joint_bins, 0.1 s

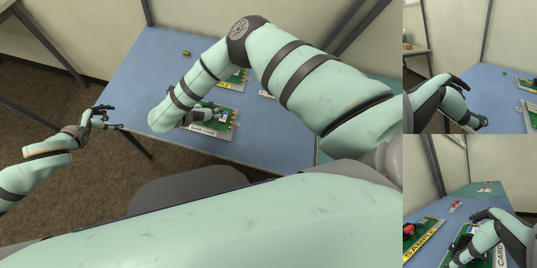R joints 88 10 -116 89 132 -140 -64, 399 -128 84, 66 -42 -62, -53 -85 1, 81, tips 13 -10 103, 20 88 105, 5 89 105. L joints 7 63 -34 130 23 -42 119, 400 184 130, 23 -73 -65, -95 -31 0, 42, tips 13 -2 104, 13 -77 105, 5 -36 62. Torso joints 305. Base. Head -14 63. Camera 85 -13 609, 37 -11 -92, -24 -97 2

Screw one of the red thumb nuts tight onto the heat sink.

131 136 132 136 131 126 127 246 128 133 128 128 125 128 128 124 128 128 128 128 129 128 127 128 133 128 128 128 128 128 128 128 128 128 127 128 128 128 128 128
